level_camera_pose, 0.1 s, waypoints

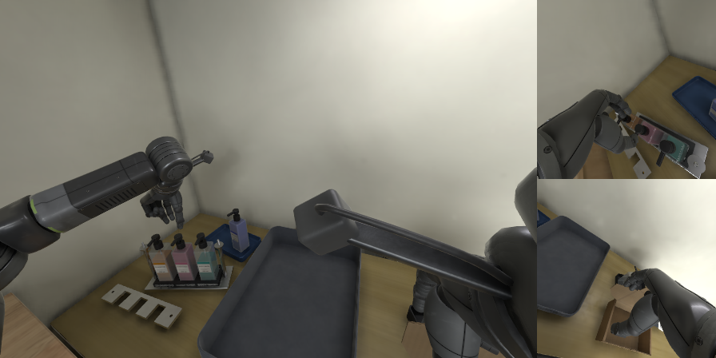R 142 234 116, -1 100 1, 54 0 84, 75, tips 15 2 125, 24 91 125, 6 91 126, -10 40 66, -21 39 60. L -282 307 466, 0 100 0, 80 0 -60, 40, tips 15 -19 124, 23 -74 125, 6 -74 125, -10 -40 66, -21 -39 60. Base. Head 25 14. Camera 1292, -3 40 92, 100 7 0
R535559279499600501554500584075t500500500i500500500m500500500r500500500l500500500 L429577367500600500580500440040t500500500i500500500m500500500r500500500l500500500 B500500500 E500500

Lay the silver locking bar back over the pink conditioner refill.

R535558279499600501555500584075t500499500r500500499l500500499 L433577369500600500578500438039i501500500r500500499 B500500512 E499500
